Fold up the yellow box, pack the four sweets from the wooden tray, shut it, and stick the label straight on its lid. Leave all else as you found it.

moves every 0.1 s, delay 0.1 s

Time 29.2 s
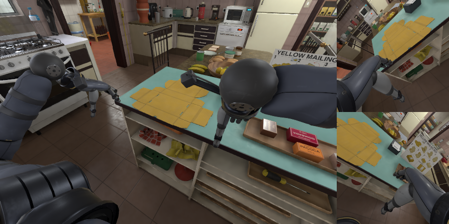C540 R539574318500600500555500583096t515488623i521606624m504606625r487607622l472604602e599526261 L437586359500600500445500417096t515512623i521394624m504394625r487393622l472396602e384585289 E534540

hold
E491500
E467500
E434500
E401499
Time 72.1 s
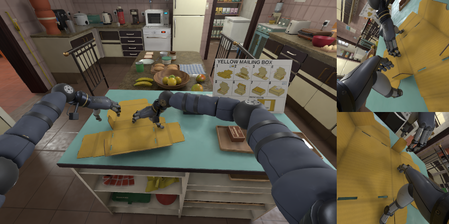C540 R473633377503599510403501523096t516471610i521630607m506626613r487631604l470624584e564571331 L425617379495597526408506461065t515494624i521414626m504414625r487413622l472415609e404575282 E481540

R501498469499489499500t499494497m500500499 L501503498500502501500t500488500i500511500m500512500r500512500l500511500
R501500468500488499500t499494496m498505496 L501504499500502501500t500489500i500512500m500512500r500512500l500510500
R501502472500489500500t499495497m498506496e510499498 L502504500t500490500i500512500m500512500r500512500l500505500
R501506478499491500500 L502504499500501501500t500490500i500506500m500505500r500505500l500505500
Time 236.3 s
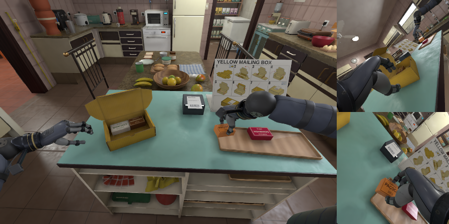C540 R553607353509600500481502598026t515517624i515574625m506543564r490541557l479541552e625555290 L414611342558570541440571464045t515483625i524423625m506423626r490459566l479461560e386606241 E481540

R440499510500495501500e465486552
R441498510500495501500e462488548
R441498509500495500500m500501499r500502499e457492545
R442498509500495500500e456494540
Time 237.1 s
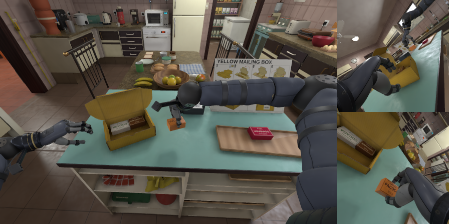C540 R502605362509600501466502594027t515517624i515574625m506545562r490543556l478542551e587547326 L414611342558570541440571464045t515483625i524423625m506423626r490459566l479461560e386606241 E481540

R449499508500496500500
R449499509501496500500e454498514
R449498509501495501500e452498511
R449498508500495501500e452501508
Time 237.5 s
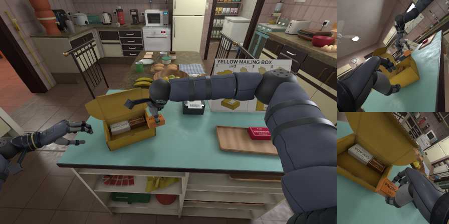C540 R479606365509600502460502592027t515517624i515574625m506545562r490543556l478542551e565547332 L414612342558570541440571464045t515483625i524423625m506423626r490459566l479461560e386606241 E481540

R453499507500496501500e457500504
R472499504e472502502
R491498501501499500500e493500500
R501499500
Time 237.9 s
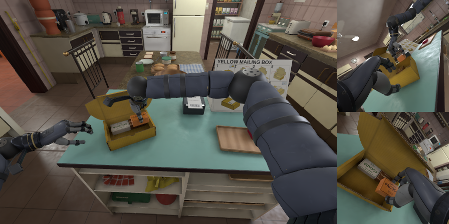C540 R466605367509600502456502590027t515517624i515574625m506545562r490543556l478542551e553547333 L415611342558570541440571464045t515483625i524423625m506423626r490459566l479461560e387606241 E481540

hold
hold
hold
R499513501503500502500
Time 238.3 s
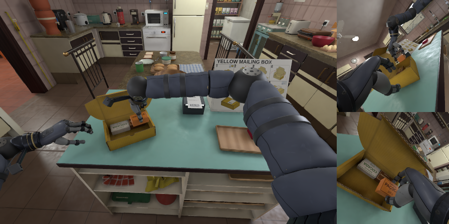C540 R466605367509600502456502590027t515517624i515574625m506545562r490543556l478542551e553547333 L415611342558570541440571464045t515483625i524423625m506423626r490459566l479461560e386606241 E481540

R498526501505501503500
R498528501505501502500
R498523501504500502500
R499519500
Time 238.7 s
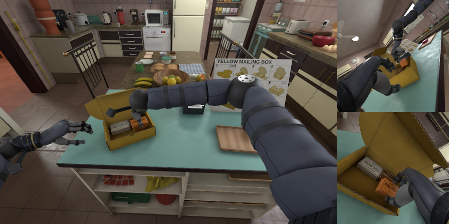C540 R465616368505599509457494590027t515517624i515574625m506545562r490543556l478542551e553554333 L414611342558570541440571464045t515483625i524423625m506423626r490459566l479461560e386606241 E481540

R500515500501500500500
R500513500
R500512500e497503500
R501507500
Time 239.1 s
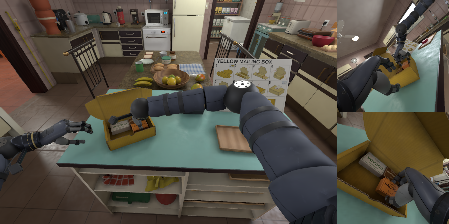C540 R465623368505599510457493590027t515517624i515574625m506545562r490543556l478542551e552557333 L414611342558570541440571464045t515483625i524423625m506423626r490459566l479461560e386606241 E481540

R500502500
hold
R500500500 L500500500
Rt500509499i501492499
R500500501t500503500i501497500
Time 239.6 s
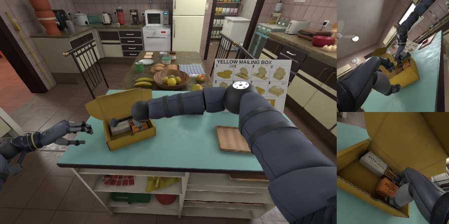C540 R465623368505599510457493590027t515517625i515573625m506545562r490543556l478542551e552557334 L414611342558570541440571464045t515483625i524423625m506423626r490459566l479461560e386606241 E481540

R500500502t500499500i500501500
R499500502t500498500i500502500
Rt500497500i499504500
R499500501i500504500
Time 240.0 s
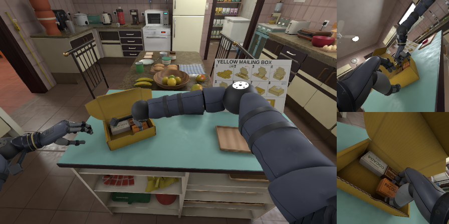C540 R465623369505599510457493590031t515514625i515574625m506545562r490543556l478542551e552557334 L414611342558570541440571464045t515483625i524423625m506423626r490459566l479461560e386606241 E481540

Rt500498500i500505500
hold
Rt501498499i500506500
R500497500t500496499i499509500m500500501r500499501l500500501
R500484500t500486499i500520500m500499505r500498503l501498503
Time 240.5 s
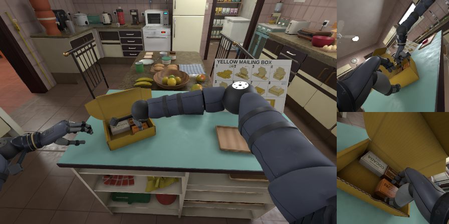C540 R464623369505599510457493590032t516513624i515576625m506545562r490543556l478542551e551557334 L414611342558570541440571464045t515483625i524423625m506423626r490459566l479461560e386606241 E481540

R501470500t500482499i500524499m500498507r500496504l501497504
R507460497500501500500t500485499i501513499m500498507r500498506l500499503
R516458495t500497500i500501500m500500506l501498503e518476498
R534474495499503500500t500503501i500495501m500500505r500500503l500501503e533481496
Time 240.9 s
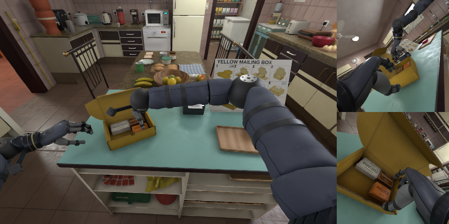C540 R468607368505599510458493590058t515497623i515596624m506543571r490540562l478539555e556549333 L414611342558570541440571464045t515483625i524423625m506423626r490459566l479461560e386606241 E481540

R552492496499505500500r500500502l500500503
R560501498499505500500t500503501r500500502l500500503
R561503498498506499500r500500502l500500502
R560503497498506499500r500500502l501500501e551500482
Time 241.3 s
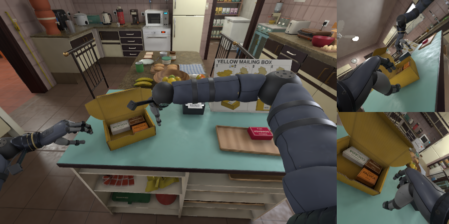C540 R492605367506599508465494594052t515501625i515592625m506543574r490540565l478539559e578548329 L414611342558570541440571464045t515483625i524423625m506423626r490459566l479461560e386606241 E481540

R558503497499505499500e548499479
R559502498499505499500e547501475
R560503498498506500500
R560503498498506500500
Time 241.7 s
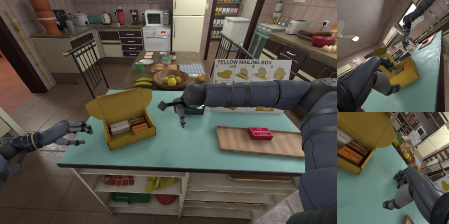C540 R519607366506600506473496596051t515501625i515592625m506543574r490540566l479539559e600549318 L414611342558570541440571464045t515483625i524423625m506423626r490459566l479461560e386606241 E481540

R559502498499506499500
R559503497499506499500
R559503497499505499500
R559502498499505500500
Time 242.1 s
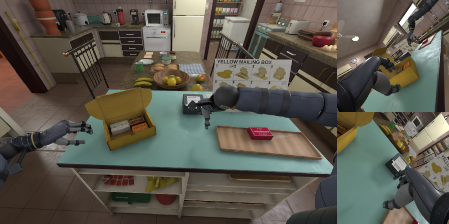C540 R545608365508600504482498598051t515501625i515592625m506543574r490540566l479539559e618553301 L414611342558570541440571464045t515483625i524423625m506423626r490459566l479461560e386606241 E481540

R558502498499506500500
R557503498499506499500
R557502498499505499500
R556502498499505500500
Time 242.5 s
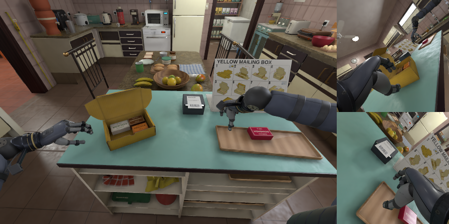C540 R571609364508600502490499599051t515501625i515592625m506543574r490540566l479539559e628556283 L414611342558570541440571464045t515483625i524423625m506423626r490459566l479461560e386606241 E481540

R556503497499505500500
R555502497499505499500e508506470
R555502498499506499500e505508474
R555502498499506500500
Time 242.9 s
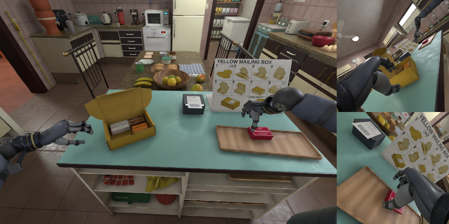C540 R596610363509600499498501600051t515501625i515592625m506543574r490540566l479539559e633559269 L414611342558570541440571464045t515483625i524423625m506423626r490459566l479461560e386606241 E481540

R551502498499505500500
R531502498
R510500500
hold
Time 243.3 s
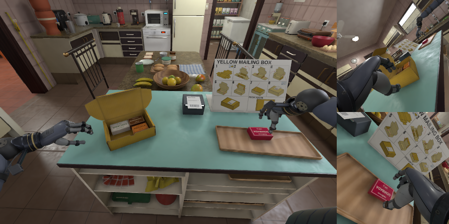C540 R610611363508600498503502600051t515501625i515592625m506543574r490540566l479539559e634560264 L414611342558570541440571464045t515483625i524423625m506423626r490459566l479461560e386606241 E481540

hold
hold
hold
R500511501
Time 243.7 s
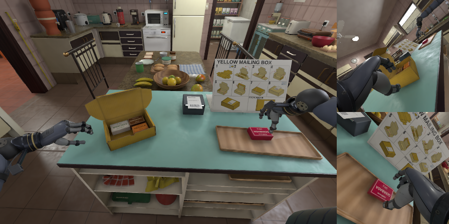C540 R610611363508600498503502600051t515501625i515592625m506543574r490540566l479539559e634560264 L414611342558570541440571464045t515483625i524423625m506423626r490459566l479461560e386606241 E481540

R499522502
R500524501
R500520500
R500517500
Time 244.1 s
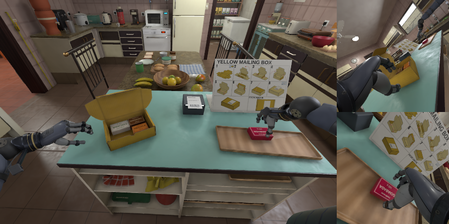C540 R610620363509600498503502600051t515501625i515592625m506543574r490540566l479539559e633559265 L414611342558570541440571464045t515483625i524423625m506423626r490459566l479461560e386606241 E481540

R500515500
R500509500500499500500
R500503500
hold
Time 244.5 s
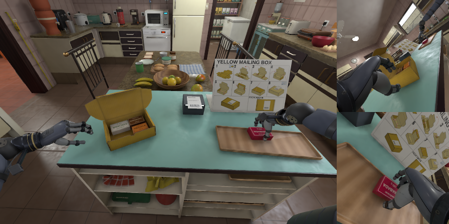C540 R610625363508600498502502600051t515501625i515592625m506543574r490540566l479539559e633559266 L414611342558570541440571464045t515483625i524423625m506423626r490459566l479461560e386606241 E481540

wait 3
Rt500503499i500494500
hold
Rt500503500i500494500
Rt500506500i500494500
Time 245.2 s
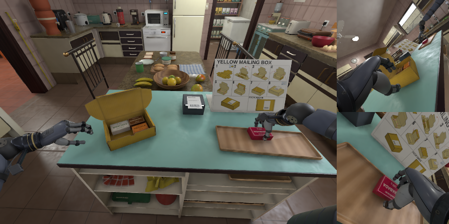C540 R610625363508600498502502600046t515504624i515587625m506543574r490540566l479539559e633559266 L414611342558570541440571464045t515483625i524423625m506423626r490459566l479461560e386606241 E481540

Rt500506500i500494500
Ri500495500
Rt500504500i500495500
Rt500502500i500498500
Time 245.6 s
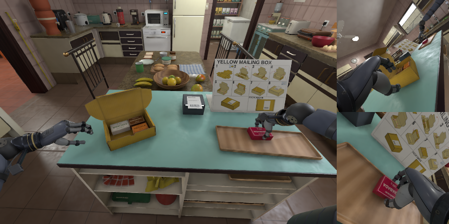C540 R610625363508600498502502600038t515509624i515581625m506543574r490540566l479539559e633559266 L414611342558570541440571464045t515483625i524423625m506423626r490459566l479461560e386606241 E481540

Rt500506500i501494500m500500499r500500499l500500499
Rt500511499i501490499m500500497r500500497l500500497
Rt500512499i501489499
Rt501513500i501488499m500500497r500500497
Ri501487499m500500497r500500497l501501498
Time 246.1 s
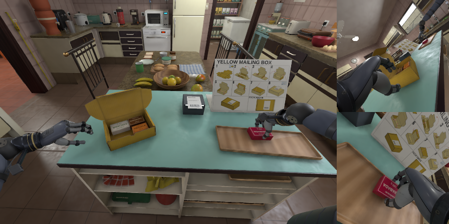C540 R610625363508600498502502600035t515511624i515580625m506543571r490540563l479539557e633559266 L414611342558570541440571464045t515483625i524423625m506423626r490459566l479461560e386606241 E481540

Rt501512499m500500497l501501498
Rm500500497r500500497l501501498
R500490500m500500497r500500497l500500498
R500471500e501503494
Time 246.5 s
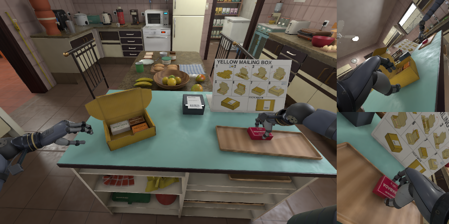C540 R610623363508600498502502600035t515511624i515579626m506543567r490540560l479540554e633559266 L414611342558570541440571464045t515483625i524423625m506423626r490459566l479461560e386606241 E481540

R491461500m500500497r500501498l500500498e500504498
R475463499500498500500
R459474499500497500500
R446488499500496500500m500501499r499501499l500501499
